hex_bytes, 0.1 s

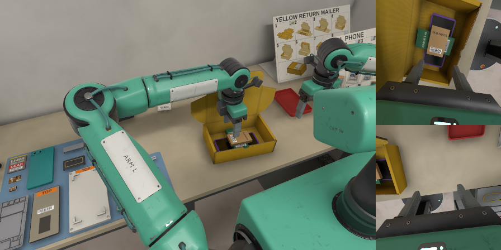R 396 549 612, 0 100 0, 93 0 37, 82. L 126 569 565, 8 100 3, 31 0 -95, 62. Base. Camera 687, -2 70 71, 100 3 0

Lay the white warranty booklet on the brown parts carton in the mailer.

8008008008008008004226D67F578881B7F17066F5800800800
